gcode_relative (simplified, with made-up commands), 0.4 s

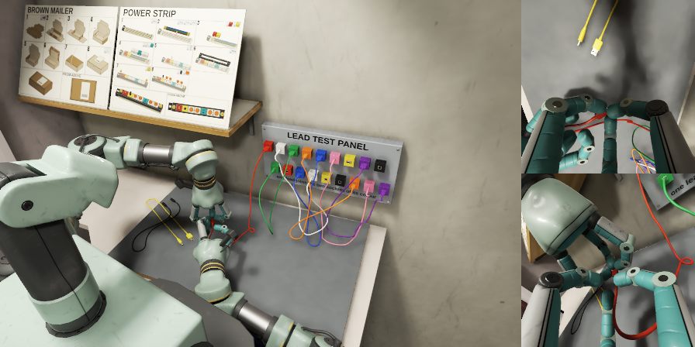R 457 221 126, 72 69 2, 25 -24 -94, 19, tips 0 -17 133, 15 8 133, -15 9 132. L 493 243 112, 11 9 -99, 76 64 14, 6, tips 0 7 129, 13 -4 132, -13 -3 131. Base. Camera -52 -350 799, 66 50 -56, 57 -82 -6

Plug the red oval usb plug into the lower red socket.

T1 G91 G1 X13.7 Y6.7 Z-6.4 A-0.2 B-0.2 C-0.2 S18.8
T2 G91 G1 X0.0 Y0.0 Z0.0 A0.0 B0.0 C0.0 S0.0
